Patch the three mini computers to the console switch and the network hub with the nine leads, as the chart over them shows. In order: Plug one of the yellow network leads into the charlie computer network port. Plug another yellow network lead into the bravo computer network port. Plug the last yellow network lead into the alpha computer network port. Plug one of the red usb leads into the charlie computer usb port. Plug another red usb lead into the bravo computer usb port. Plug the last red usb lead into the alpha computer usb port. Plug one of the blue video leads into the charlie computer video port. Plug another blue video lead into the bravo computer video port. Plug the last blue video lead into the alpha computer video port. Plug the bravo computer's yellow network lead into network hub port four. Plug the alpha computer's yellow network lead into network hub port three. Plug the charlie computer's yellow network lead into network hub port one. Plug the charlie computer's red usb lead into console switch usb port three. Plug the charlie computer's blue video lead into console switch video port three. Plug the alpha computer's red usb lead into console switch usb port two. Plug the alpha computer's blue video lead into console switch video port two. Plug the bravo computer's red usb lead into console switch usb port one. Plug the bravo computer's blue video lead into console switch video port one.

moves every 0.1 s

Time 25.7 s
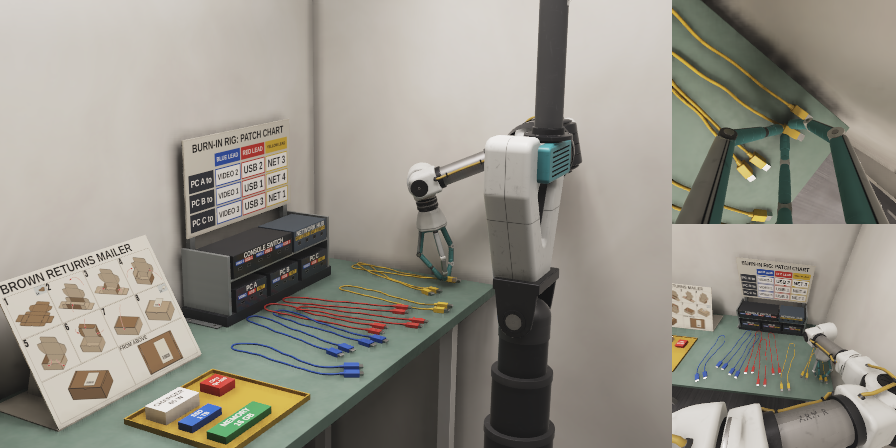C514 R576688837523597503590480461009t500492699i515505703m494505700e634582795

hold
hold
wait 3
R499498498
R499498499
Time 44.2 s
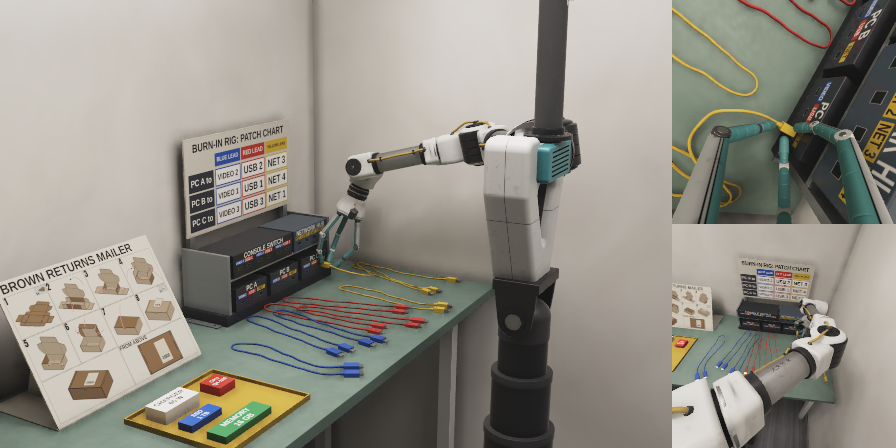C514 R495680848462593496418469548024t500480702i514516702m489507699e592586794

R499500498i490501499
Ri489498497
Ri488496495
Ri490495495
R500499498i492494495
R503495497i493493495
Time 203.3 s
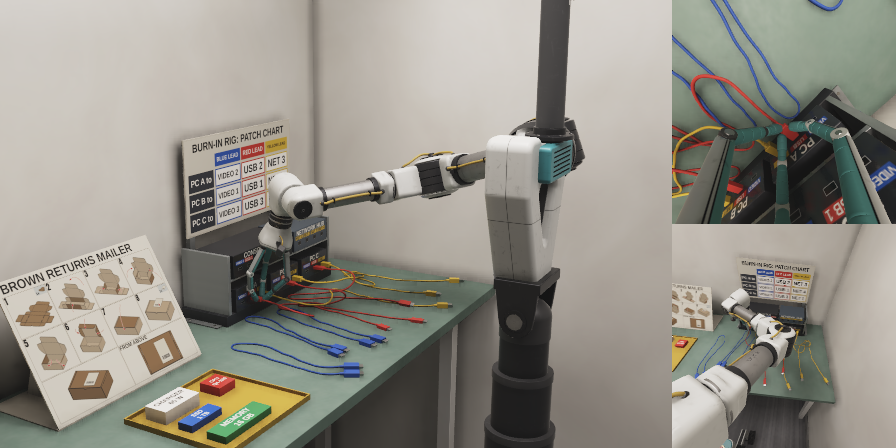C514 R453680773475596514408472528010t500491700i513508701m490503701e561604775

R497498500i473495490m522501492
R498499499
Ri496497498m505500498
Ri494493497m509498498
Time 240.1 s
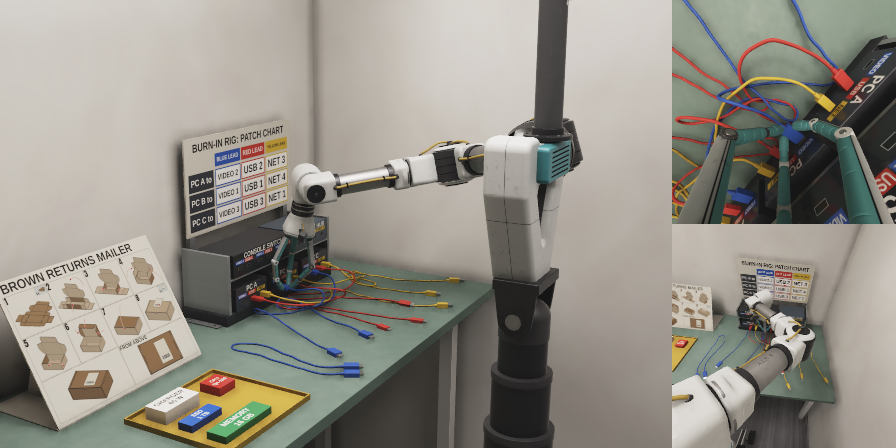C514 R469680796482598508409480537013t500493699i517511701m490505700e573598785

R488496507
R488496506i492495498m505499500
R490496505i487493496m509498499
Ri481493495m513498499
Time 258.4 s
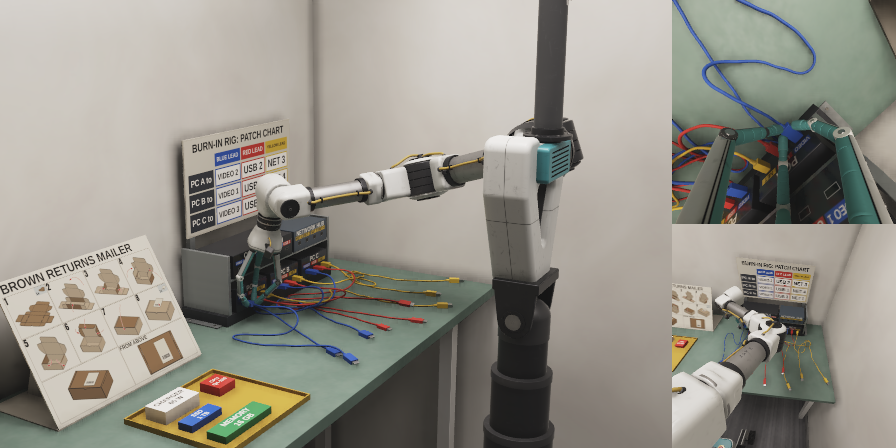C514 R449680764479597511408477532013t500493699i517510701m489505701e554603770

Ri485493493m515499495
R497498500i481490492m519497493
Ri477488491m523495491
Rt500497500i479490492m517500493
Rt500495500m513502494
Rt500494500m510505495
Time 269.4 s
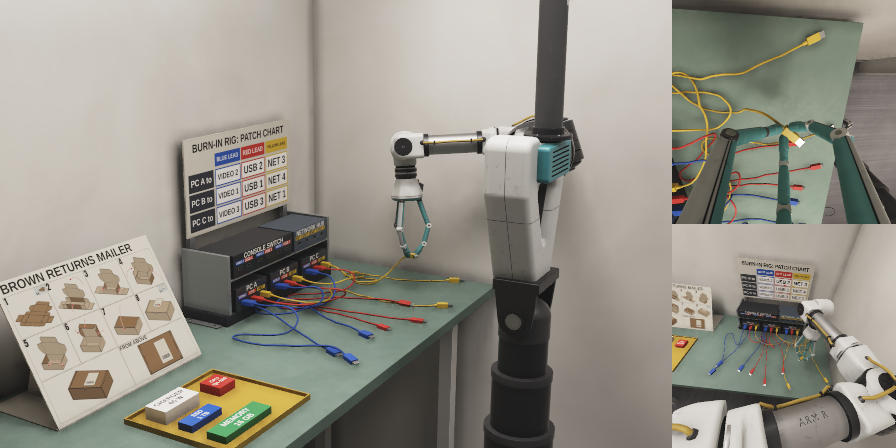C514 R549664820504599486544485412009t500492701i512507701m491505700e631583795

R479478508502546501500
R479479508502547500500
R479481508501547500500
R477481508501547500500
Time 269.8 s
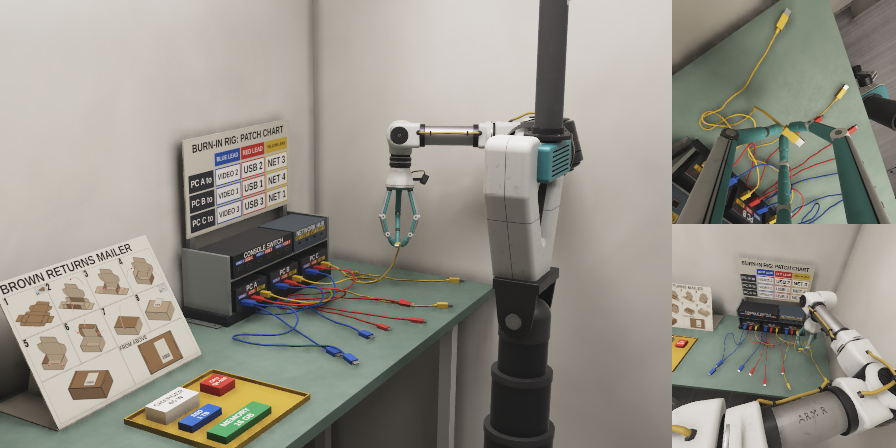C514 R541658824496599487491487401009t500492701i512507701m491505700e629582796

R477483508501546500500
R475484508501546499500
R475486508501547499500
R474488509501547499500e480499502
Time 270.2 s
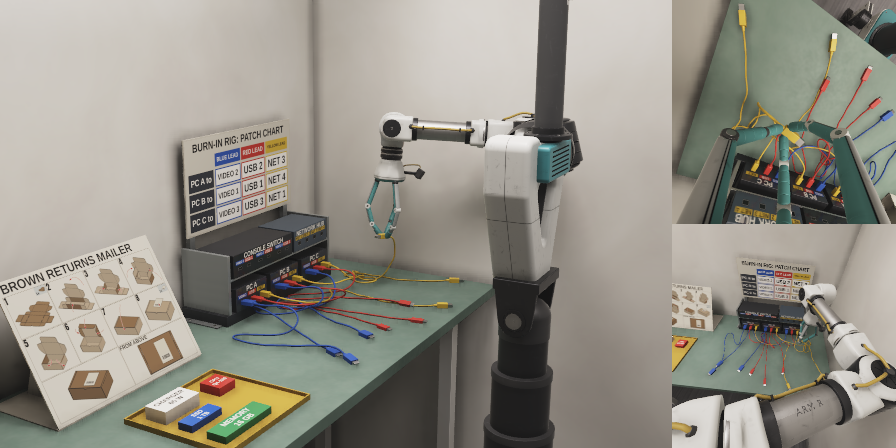C514 R532653827492599492440488421009t500492701i512507701m491505700e624582796

R474490509501547499500e478499502
R473491510502546499500e474499502
R472494510501547499500
R472497510501547499500
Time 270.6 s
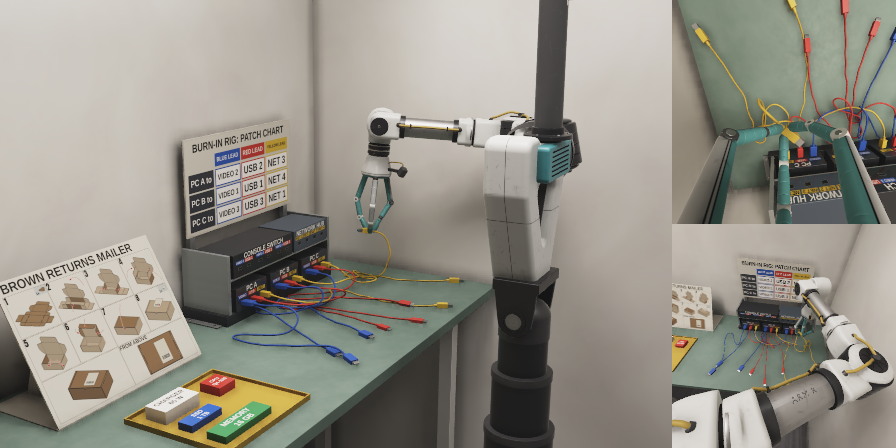C514 R523651832490599498407490464009t500492701i512507701m491505700e616582797

R472500511500548499500
R470503512501547499500
R467508514500543499500
R465512516500537499500
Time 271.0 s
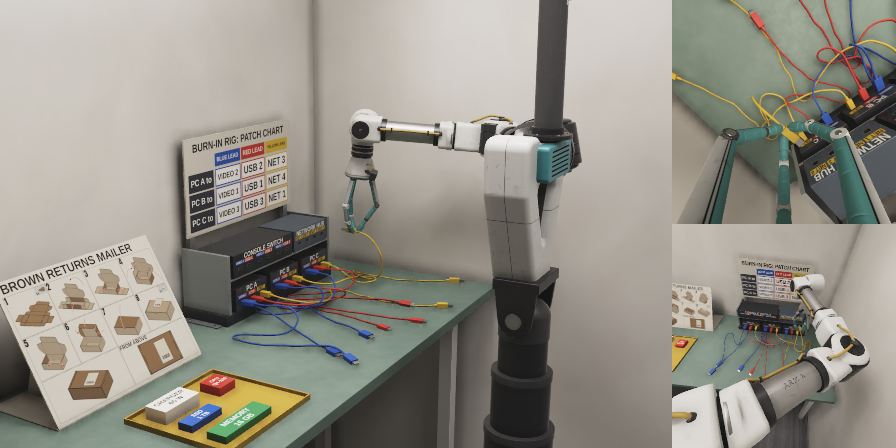C514 R512653837492600502402492517009t500492701i512507701m491505700e604584796

R465513517500525500500
R468512516501513500500e452502489
R476508512
R484504508
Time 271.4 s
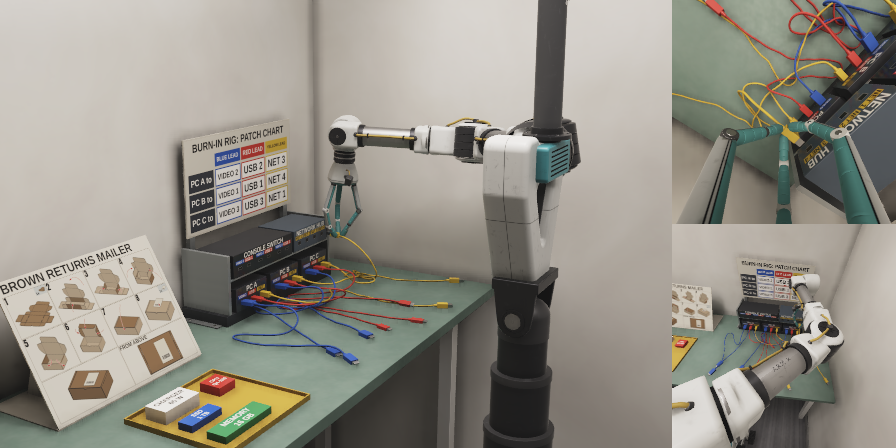C514 R501657843493600504406492533009t500492701i512507701m491505700e588585793

hold
hold
hold
hold
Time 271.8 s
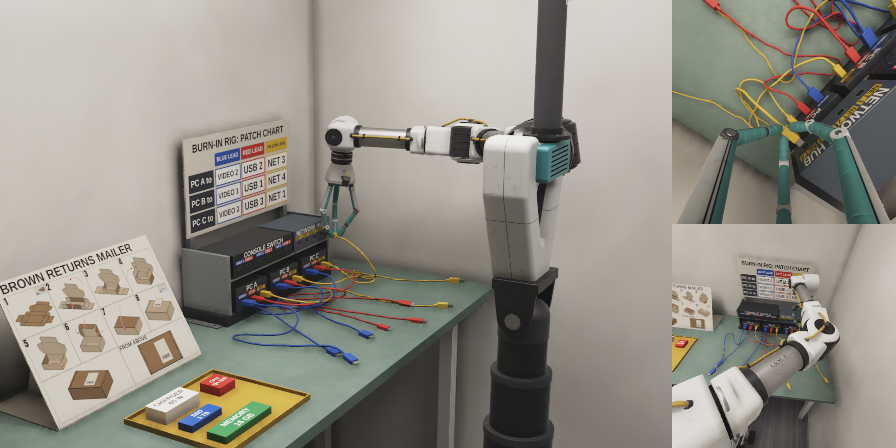C514 R500657844493600504406492533009t500492701i512507701m491505700e585585792

hold
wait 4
R499498499498501497500
R498498500496502494500
R496498500496502493500
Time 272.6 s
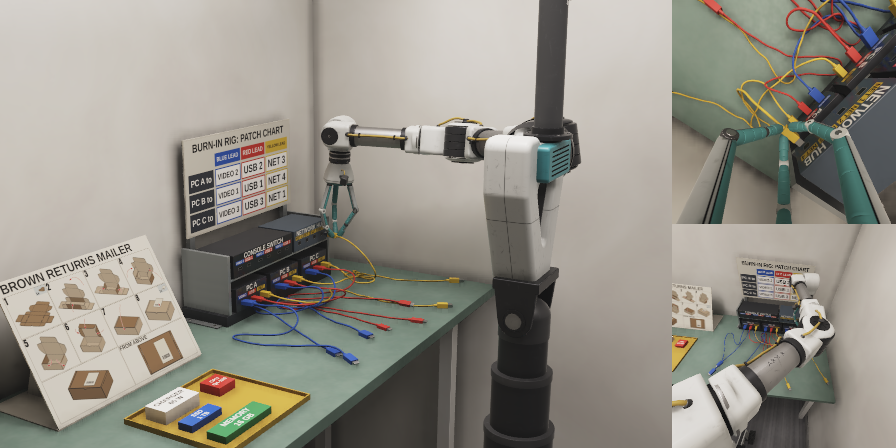C514 R500658844497600501406496534009t500492701i512507701m491505700e581584791

R497498499496502493500
hold
hold
Rt500499499i494496499m505498499
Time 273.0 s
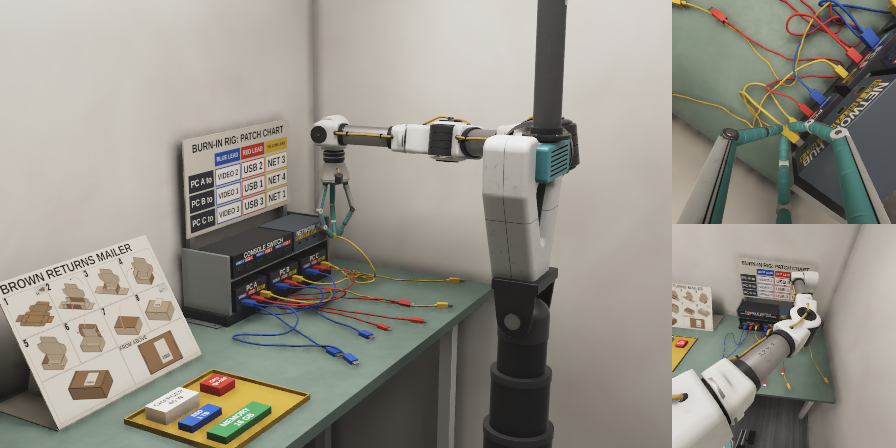C514 R500657844502600498407502536009t500492701i513507701m491505700e571583787

Rt500499497i489494497m508496498
Rt500498497i484492495m511495497
R501498497t500500497i479491492m514496495
Rt500502499i475491490m517498494
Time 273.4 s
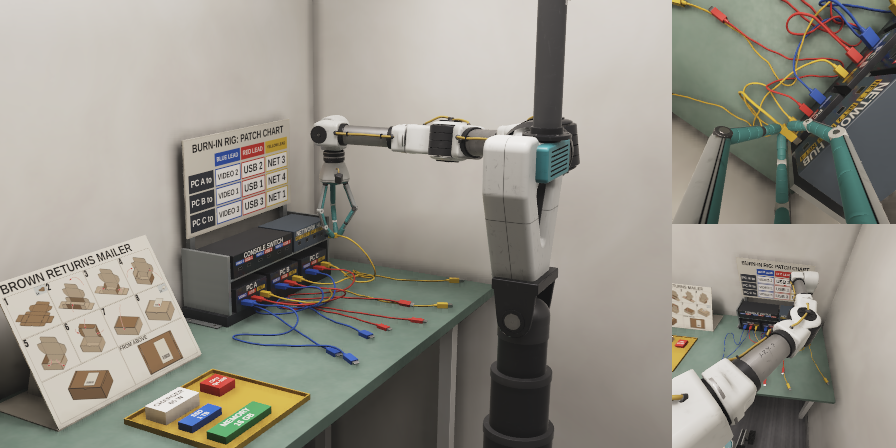C514 R499657844502600498407502536010t500488698i512504701m491501700e571583787

Rt500505500i474493490m520501492
hold
R501499498501500501500
R501499498502499504500
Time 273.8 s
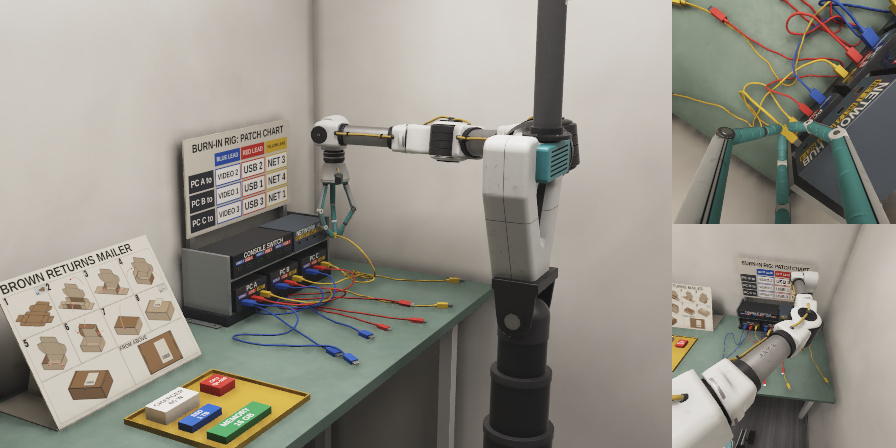C514 R499658844501600499407501536009t500490699i511506701m490502700e572583787

R501499498503498506500
R502498498503498508500
R500498498502499507500
R498498499
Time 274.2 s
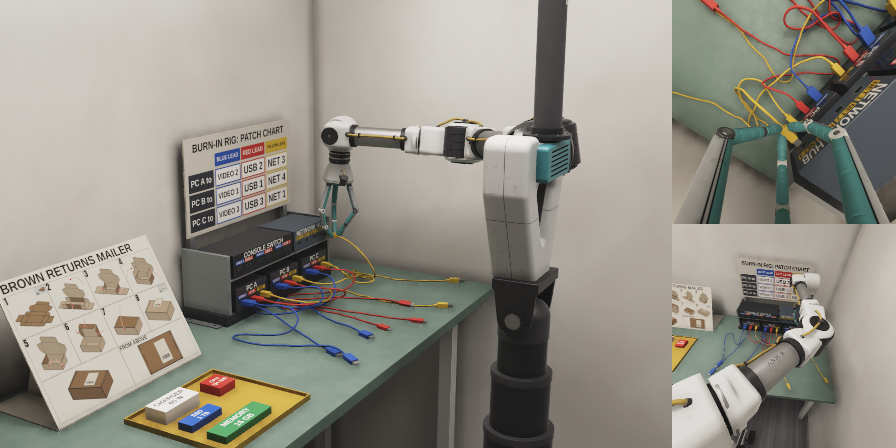C514 R499658845493600502406493534009t500490699i511506701m490502700e581585791

R496498500
R495498500
R496498500503500503500
R498499499506500508500
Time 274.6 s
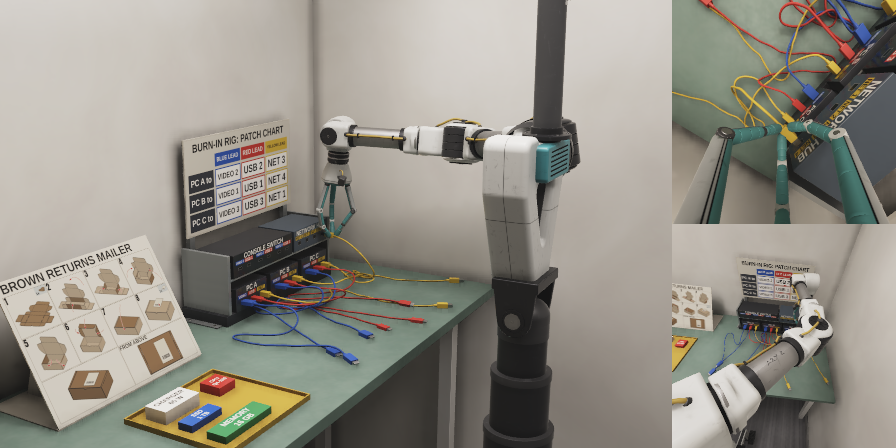C514 R497658845491600503406490534009t500489699i511505701m491501700e580585790

R500499499506500510500t500502501i495498498m505502500
R500498499504500508500t500505501i491498497m509504500
Rt500507501i487498495m513505499
R497498499t500510499i482498493m517507497
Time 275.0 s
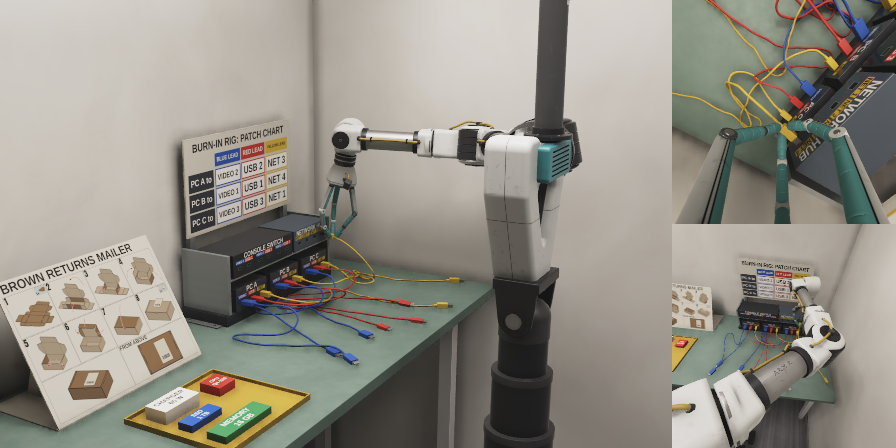C514 R498658846484598508407482533010t500489702i512505701m490502702e589587793

Rt500512497i479498492m520508494
Rt500513494i476497491m522509492
R498497499500499500500
R499496498499499498500
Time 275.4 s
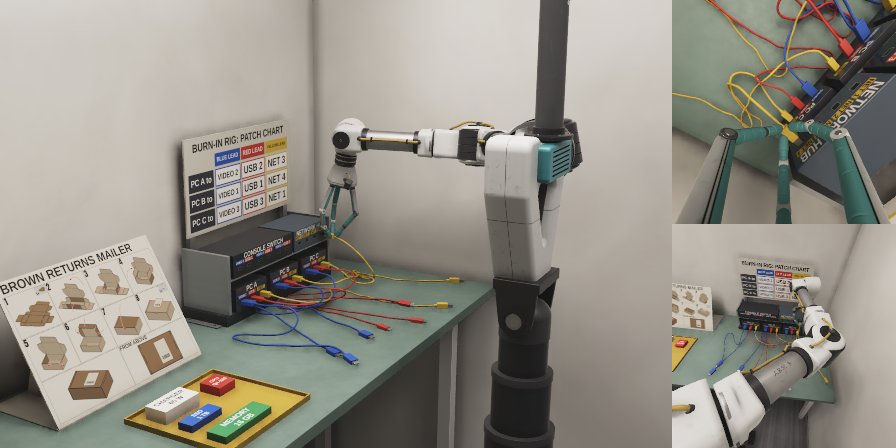C514 R498658845484599507407483533009t500492700i512508701m491505701e589587793

R501496497498500496500t500500499i494496498m505498498
R503497495497500495500i490493497m508496497
R505498494497500494500t500497500i486489495m512494495
R507497494497500495500i481488493m516494494
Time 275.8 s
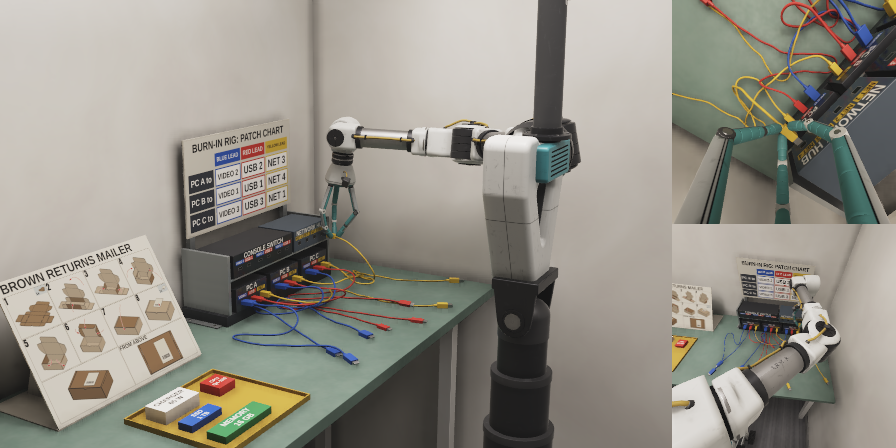C514 R499658844490599504406490533010t500489700i513504701m491502700e586586792

Rt500501500i479489492m519496493
R504497497t500505500i476492491m522498493
hold
hold
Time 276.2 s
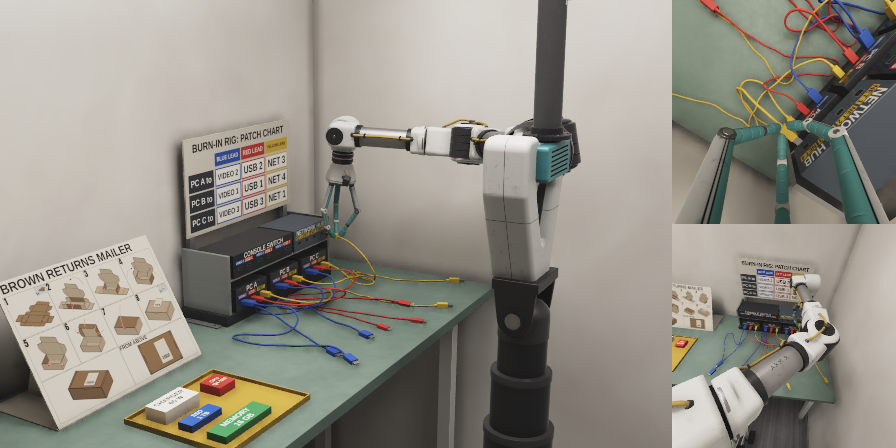C514 R500657844492600502406492534009t500489701i513504701m491501700e585586792

hold
R500499498500500499500
R499499499500501498500
R497499500500501497500
R496499501500502496500
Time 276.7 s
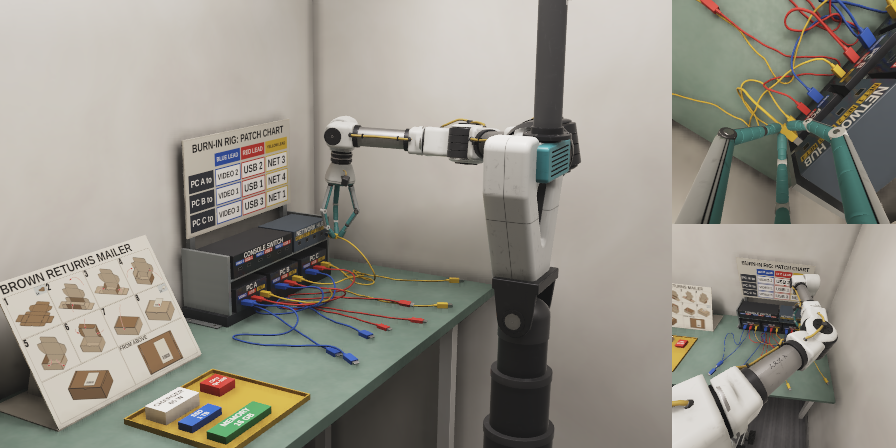C514 R500658844494600502406493534009t500489701i513504701m491501700e583585791

R496499500
R498499499501501498500
hold
hold
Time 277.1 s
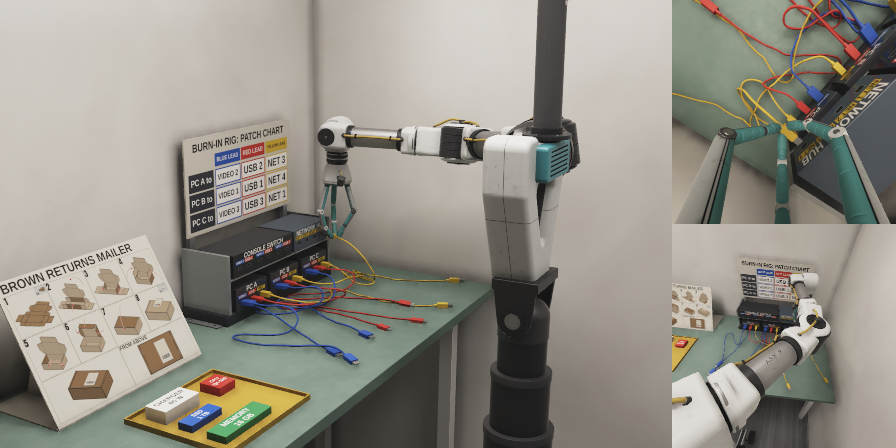C514 R499658844497600503407496536009t500489701i513504701m491501700e578585790

hold
R500498499
R498498499501499500500
R497498500
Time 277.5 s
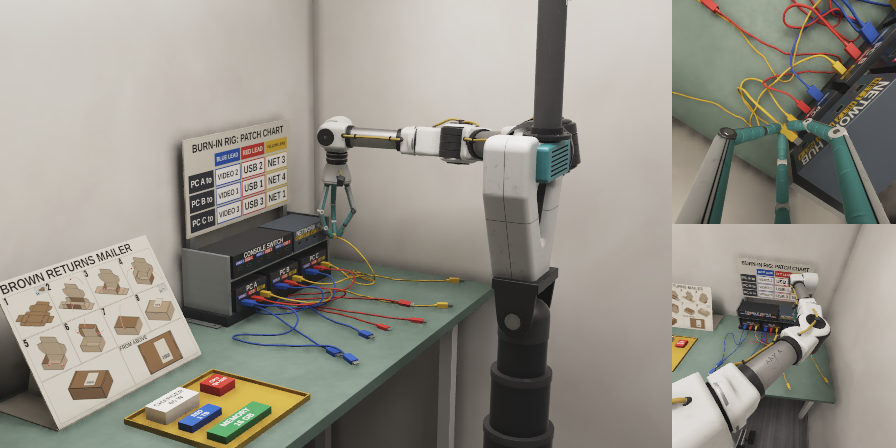C514 R499658845497600503406496535009t500489701i513504701m491501700e578585790

R496498500
R496498500
R496498500501500501500
R498498500504501506500
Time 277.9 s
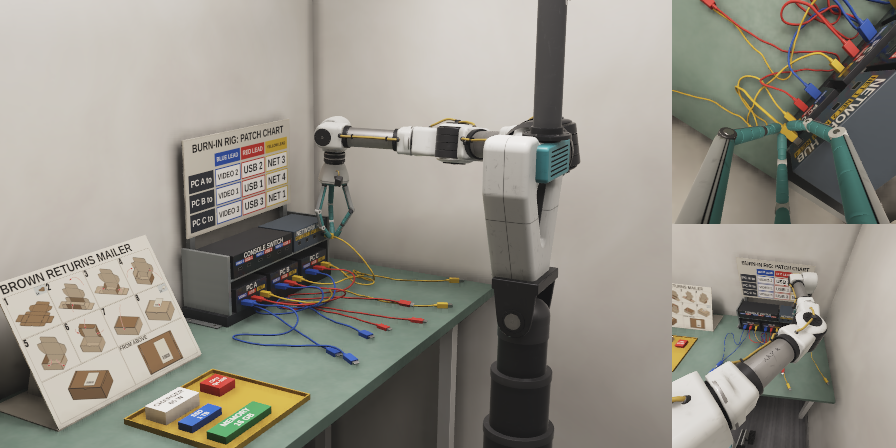C514 R497658846496600504406495535009t500489701i513504701m491501700e576585788

R499497500507500510500
R502497499506500509500e532503512
R501497498503500506500
hold
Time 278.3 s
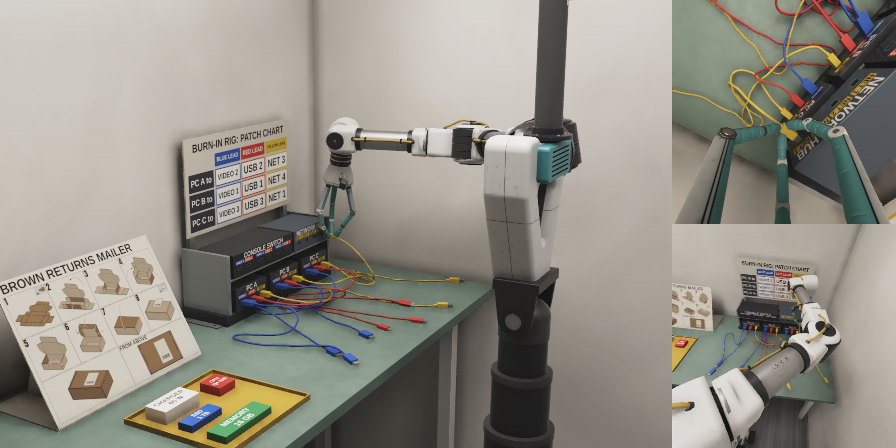C514 R497658846488599510407485534010t500488701i513503701m492501700e586586792

R498497498
hold
Rt500517494i492502498m504503499
Rt500524490i487503496m506504498
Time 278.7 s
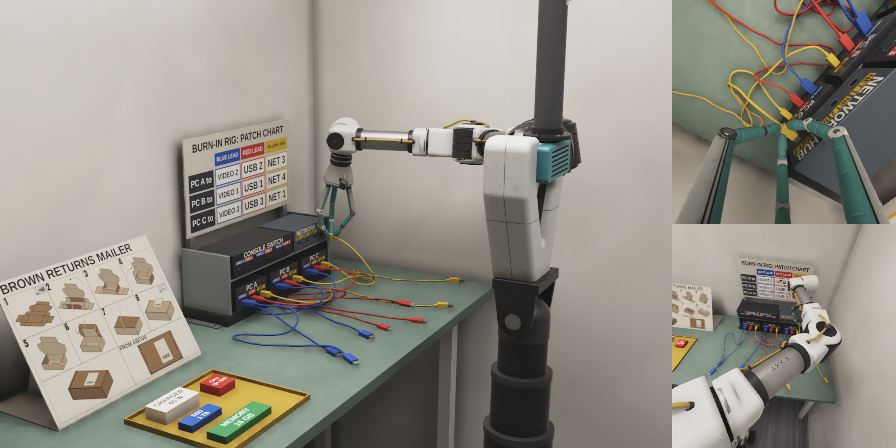C514 R497658846487599509407485535009t500491700i513505701m491503701e586586792

Ri482504494m509505496
Ri477499492m512502495
Ri474493490m516497494
Ri475491490m519492493
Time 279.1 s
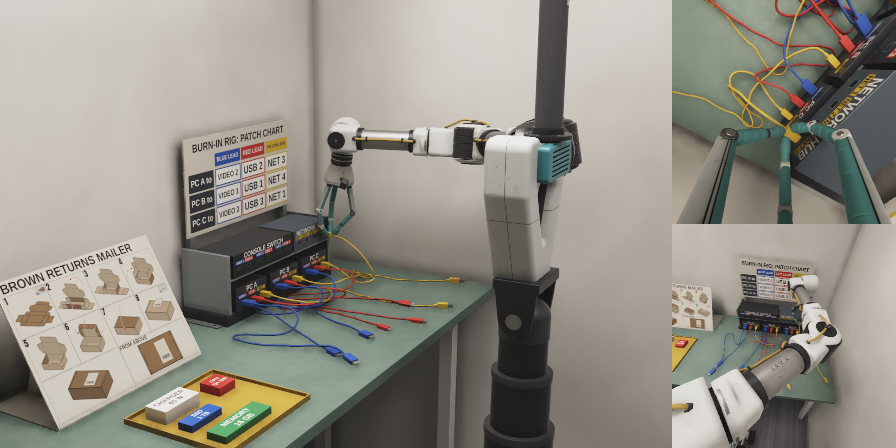C514 R497658846487599509407485535009t500496698i512510701m491508700e586586792

Ri477488490m520490493
hold
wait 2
R497498500504500506500
R497499500508500512500
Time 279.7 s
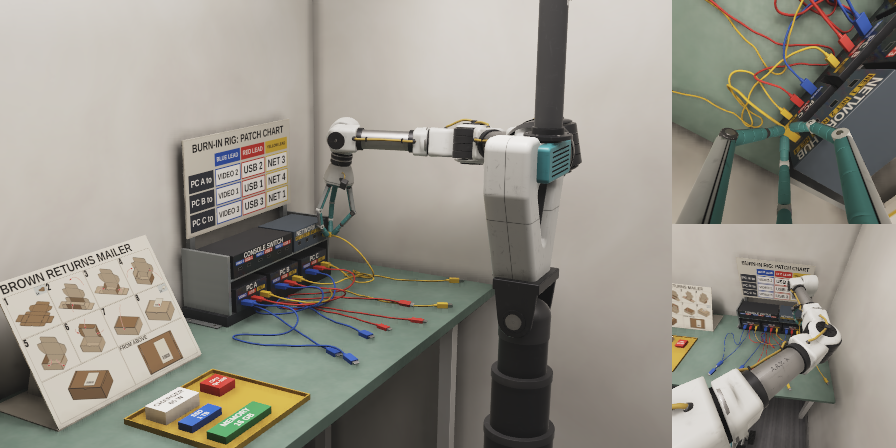C514 R497658846486599510408484535008t500495698i513508700m492505700e587586793

R496499501510500516500i492494499m504497499
R494499501509500515500i487492497m507495498
R489498503506499511500i483491496m509494497
R487499503i479490494m512494496
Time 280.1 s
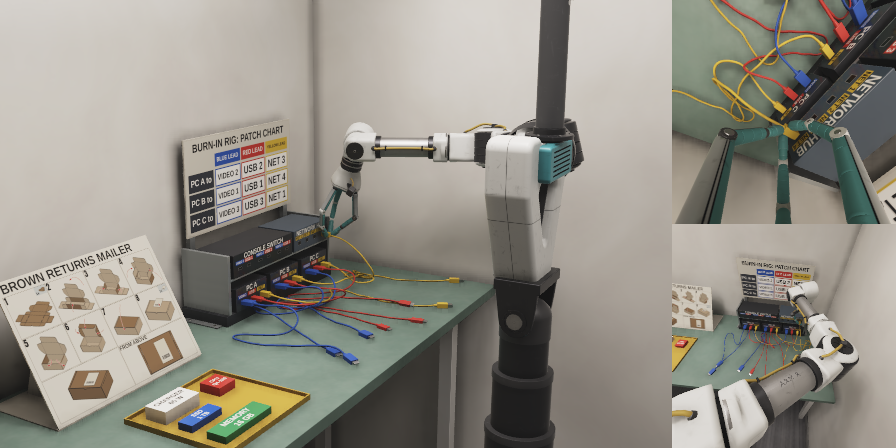C514 R496658847472594520411467532008t500493698i514505702m491502700e600589795

R487498504i476491492m515496495
R489499503501500502500i473494490m517498494
R492499502
R494500501
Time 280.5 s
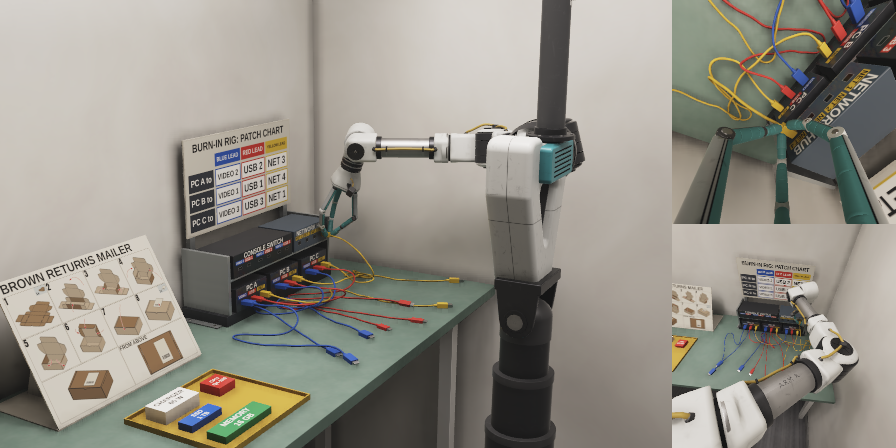C514 R495657847471593520412465532008t500490699i513503702m492500700e600589795

R496500500
R497500499
Ri492501497m504504499
Ri488501495m506506498
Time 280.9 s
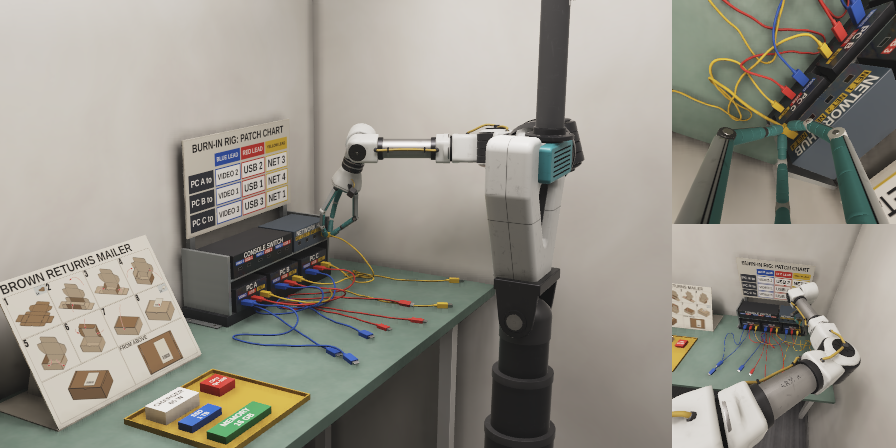C514 R496658847470593520412465532008t500492698i513505702m492502700e601589795

R495499500i485501494m509506497
Ri480498493m512504496
Ri475495491m515502495
Rt500497500i483499494m509504496
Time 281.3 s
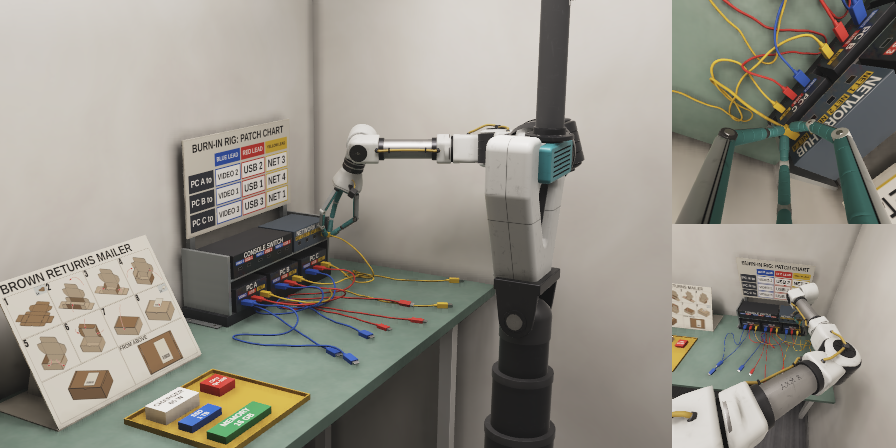C514 R496658847470593520412465532008t500495698i513508701m492505700e602589795

Rt500494500i485499494m507505496
Rt500493500i488501494m505506497
Ri490504496m504508499
Rt500500501i492507498m504508501
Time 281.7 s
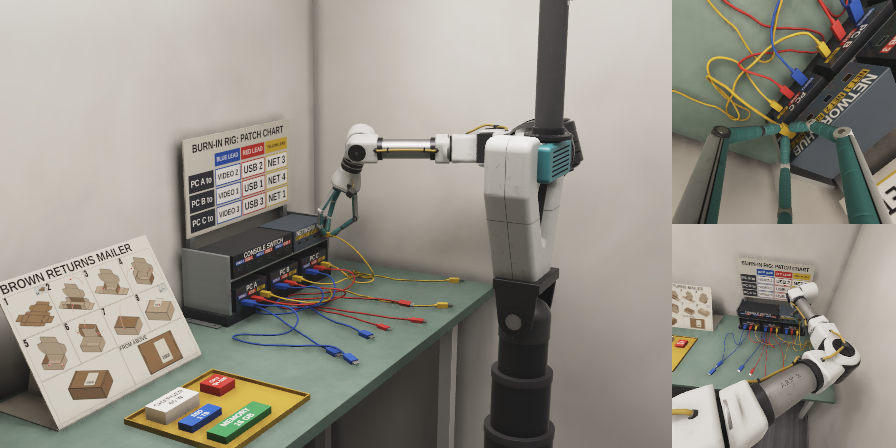C514 R495658847469593521412464531014t500487697i512508698m490509698e601589795

Rt500505501i495508501m504506503
hold
hold
Rt500508497i508492502m498493499
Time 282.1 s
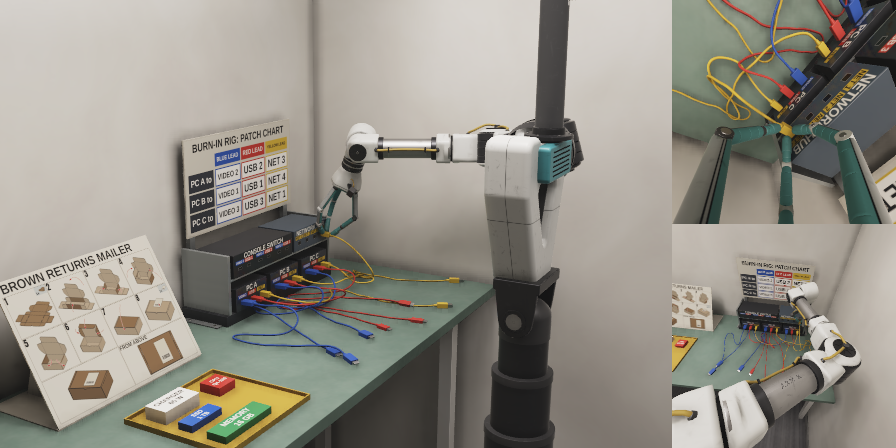C514 R495657847469593521412464531017t500488699i511514700m491510701e602589795

Rt500511495i512487502m497489497
Rt500515494i513485502m497487496
Rt500517493i501498500m499496498
Rt500518494i494506499m501505501
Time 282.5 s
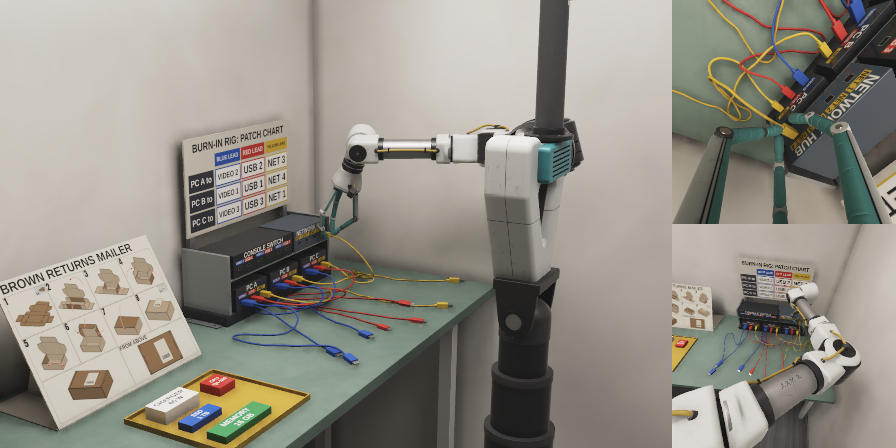C514 R495658847470593521412464532015t500492697i522502702m488499698e602589795

Rt500518495i492508499m502508502
R496497499t500516497m501506502
R498492498t500514498i498502500
R502485495t500512498
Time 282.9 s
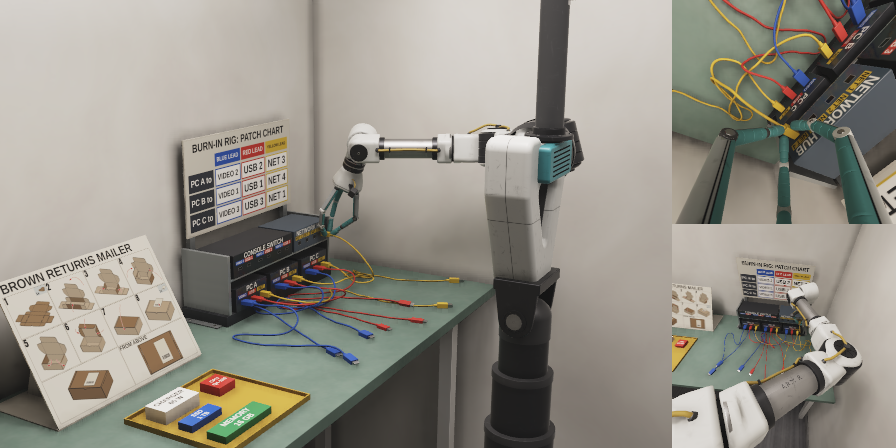C514 R496657847470593521412465532012t500495699i516509701m489506700e602589795

R511472490500499501500t500510497
R523460483500496501500t500507495
R538461475500484499500t500497497
R547470468499470498500t500489502i501500499
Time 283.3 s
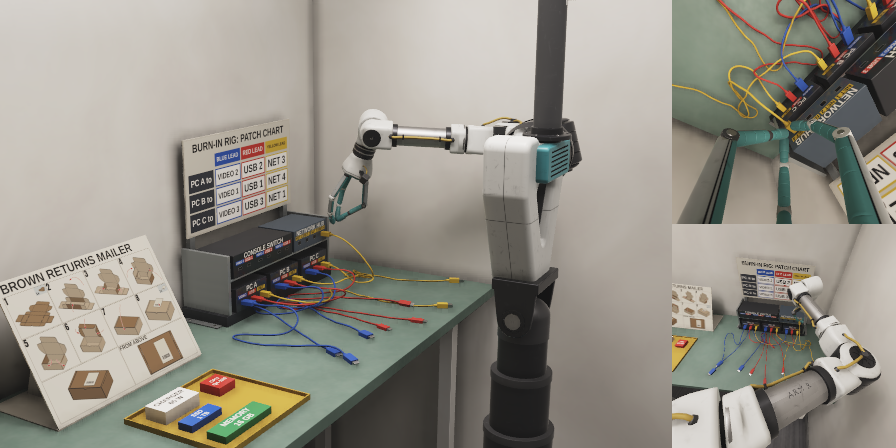C514 R504646841468593518409464522008t500500694i515509701m489507700e612585797

R547482467499457497500t500489505i501501499
R543491468498449497500t500492504i502501499e540487498
R539498470499446496500e527490498
R536501471499446496500e518494498
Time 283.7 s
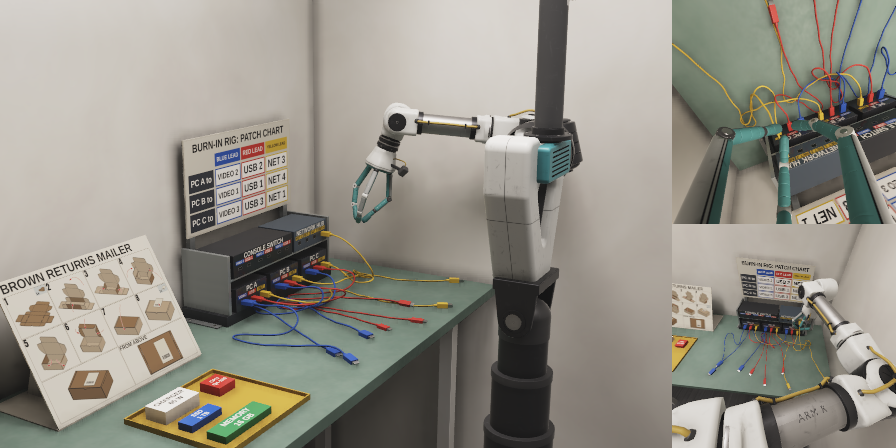C514 R519643829467594497411468469016t500490699i517510700m489507700e627581796

R534503471500447496500e513496498
R533505471500447497500
R533506471501447497500
R533507470502446497500
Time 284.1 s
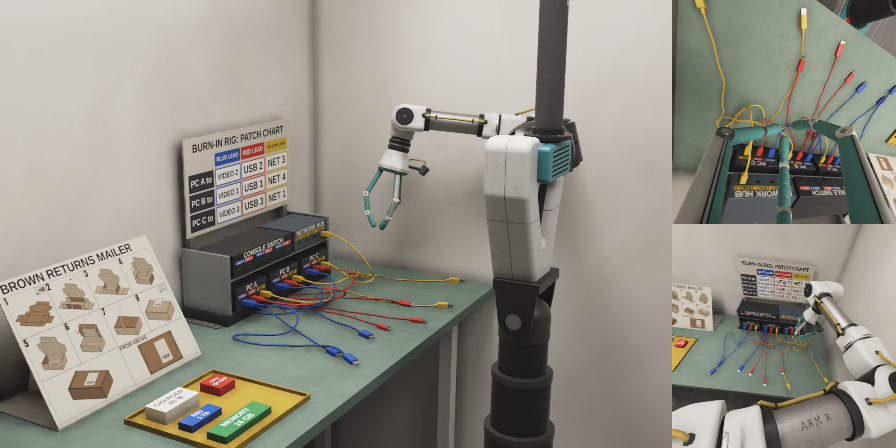C514 R531646819478595480445471422016t500489699i517510700m489507700e632579796

R532508470502446497500
R532509469502447498500
R532511469502447498500
R532512469503447499500
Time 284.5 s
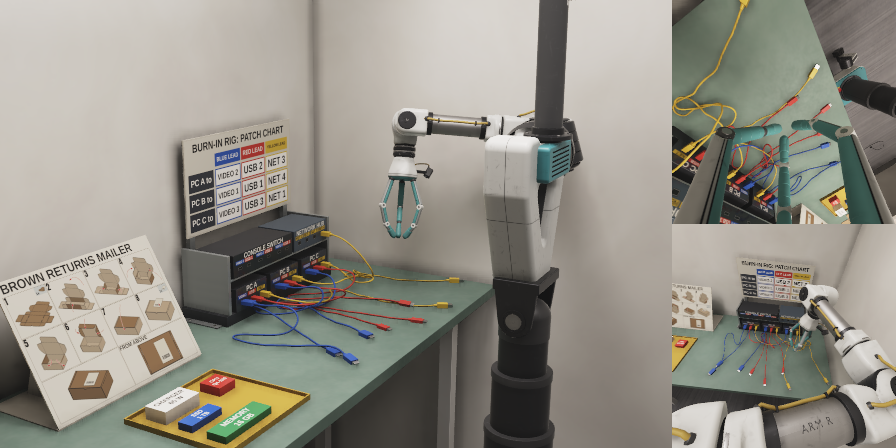C514 R543650808495596474502474403016t500489699i517510700m489507700e634580795

R531512469503447500500
R531514468503447500500
R531515468503447500500e514497497
R531517469503447500500
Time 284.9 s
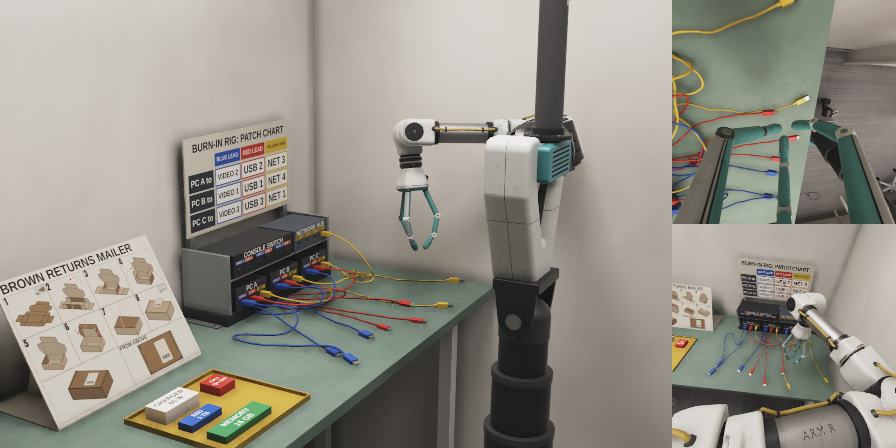C514 R555655798510597480559478422016t500489699i517510700m489507700e637580794

R530519469502447501500
R530522469502447502500
R530527470501448502500
R529532471501450502500
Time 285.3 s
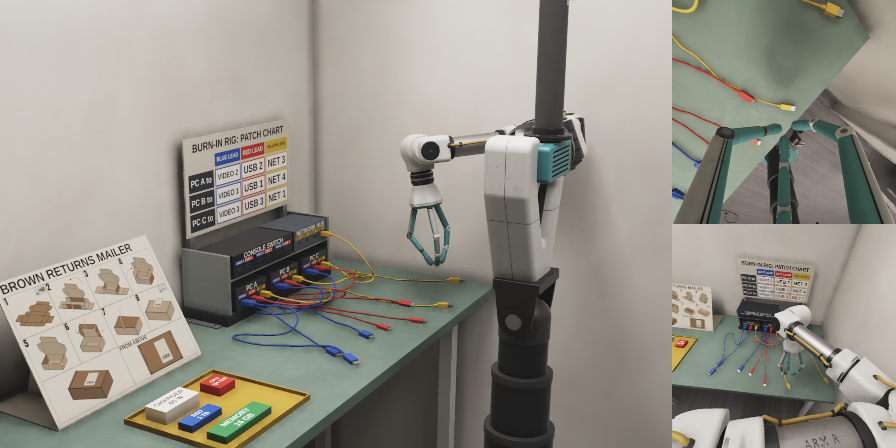C514 R565663789517598491594481472016t500489699i517510700m489507700e643580793

R524536476501460502500
R519537481500471501500
R511531488500484501500
R506522494
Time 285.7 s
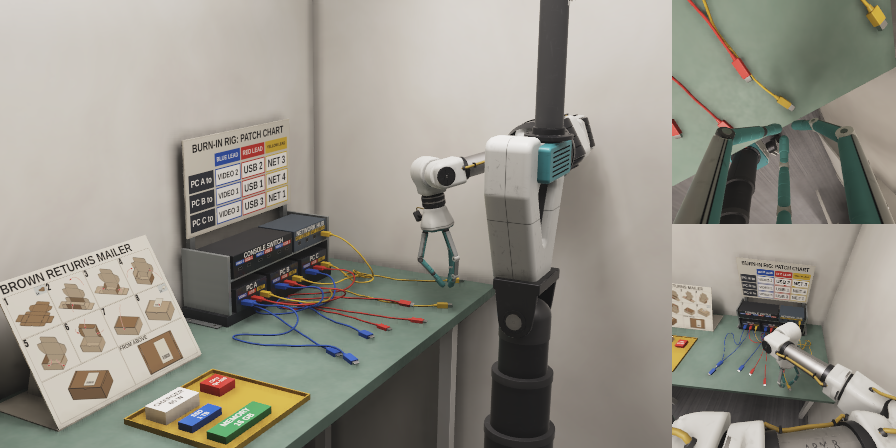C514 R571676783518598497598482504016t500489699i517510700m489507700e647581791

R502512497
hold
R500500499500500500500
R500499499
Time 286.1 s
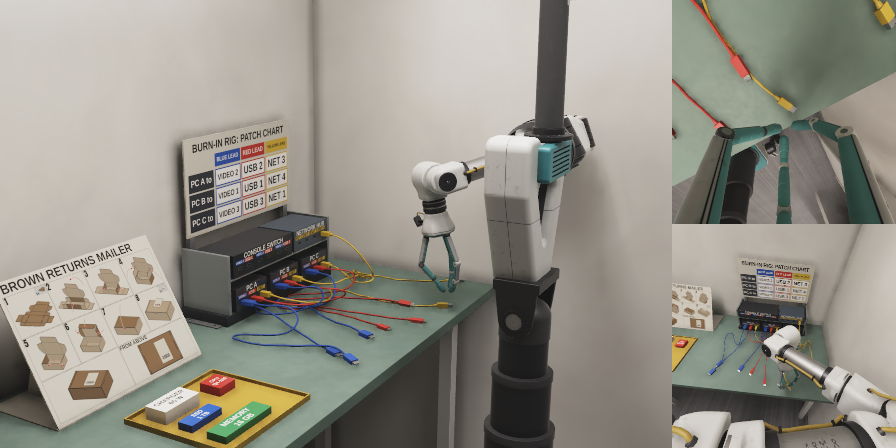C514 R572678783517598497598483505016t500489699i517510700m489507700e647582791

hold
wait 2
R498501502
R495504506
R491509511
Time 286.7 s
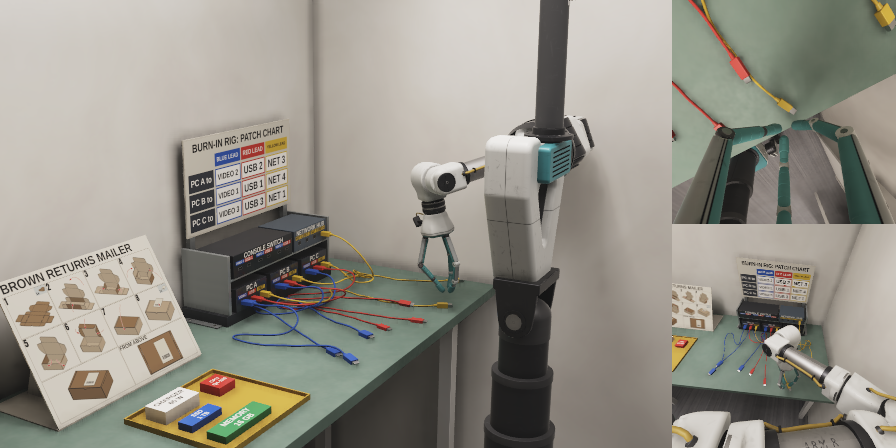C514 R571679784518598497598483505016t500489699i517510700m489507700e647582791

R489514514
R490519513
R492522510
R495521505501499501500
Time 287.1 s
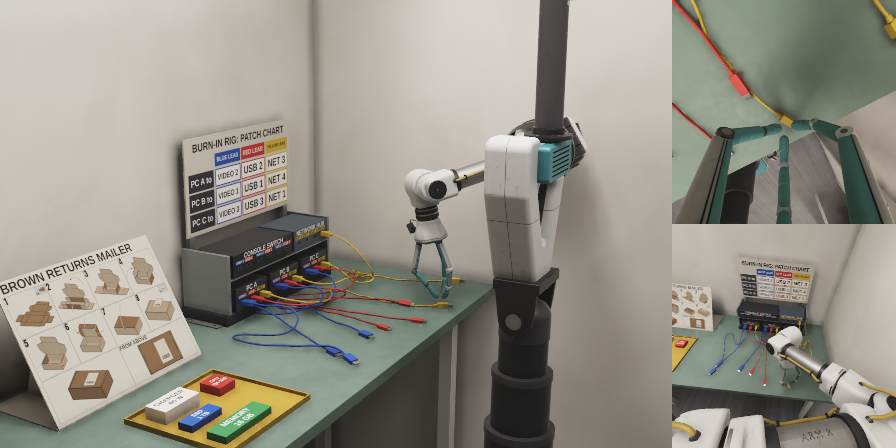C514 R568685789518598497598482505016t500489699i517510700m489507700e642586792

R498518502
R500513500
R500508499
hold
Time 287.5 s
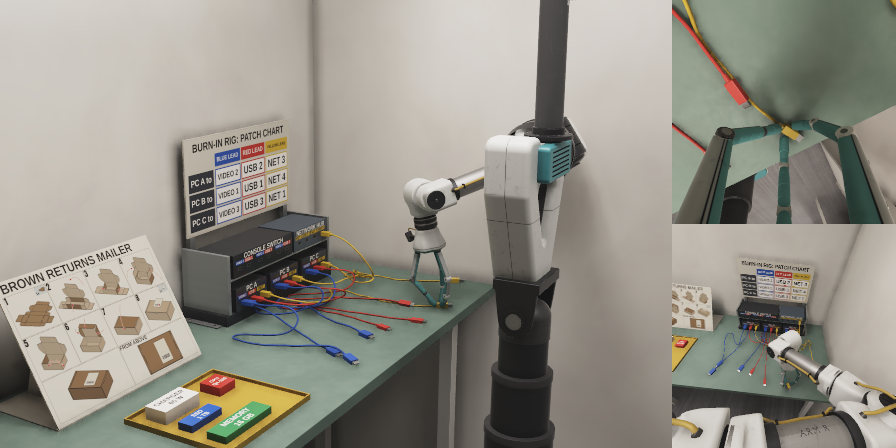C514 R567690790517598498598483506016t500490699i517510700m489507700e641588792

hold
R501500499t500499501
hold
hold
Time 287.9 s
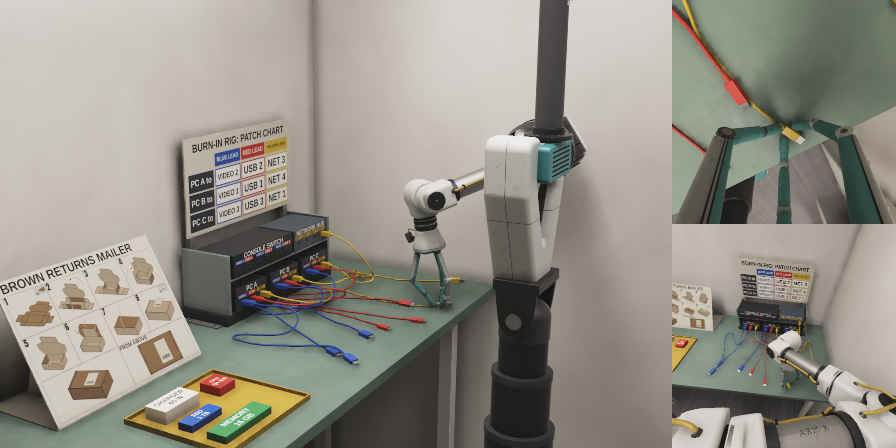C514 R567691790517599498598483506016t500490699i517510700m489507700e641588792

Rt500501500i498499499m502499499
Ri490494499m505497499
Rm505497500
Rt500501501i490494500m506497500
